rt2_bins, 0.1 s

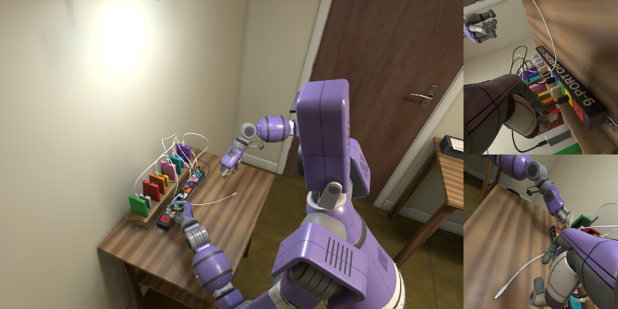R 462 -270 119, 2 3 -100, 34 94 4, 15, tips 18 26 106, 17 69 108, 7 44 74, -10 40 66. L 609 1 104, 96 0 -29, 1 100 1, 2, tips 17 -38 124, 23 -55 126, 5 -54 124, -10 -43 56. Base. Camera 179 590 1049, 24 -71 -66, -92 -38 8

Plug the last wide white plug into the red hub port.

0 128 128 128 128 128 128 213 128 128 128 128 128 128 128 128 128 128 128 128 132 127 120 128 128 128 255 128 128 128 128 129 127 128 128 128 128 128 128 128 128 128
